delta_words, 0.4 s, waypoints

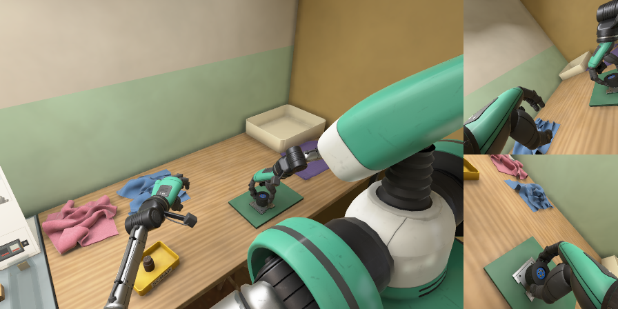R 96 678 740, 1 100 0, -83 1 56, 40, tips 14 17 124, 24 71 125, 7 72 125, -10 43 56, -22 41 51. L -162 567 628, 9 82 57, -14 58 -80, 46, tips 15 -16 124, 24 -77 125, 6 -77 125, -10 -40 66, -22 -39 59. Base. Camera 1530, -1 55 83, 100 2 0

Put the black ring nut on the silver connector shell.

R down 2 away 2 tipaway 1 cw 51 close 15t505527494i498488497m500487496r500500500l500500500 L right 0 open 1t500501500m500499500r500500500l501500500 B500500500
